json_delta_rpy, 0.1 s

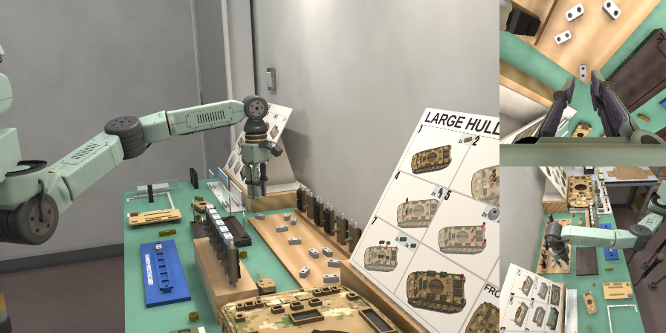R 809 262 896, -1 -1 -100, -80 -59 1, 28. Base. Camera 459 -1035 1275, 24 95 -22, 96 -26 -6

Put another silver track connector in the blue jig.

{"arm": {"position": {"x": -0.1, "y": 0.2, "z": -10.3}}}
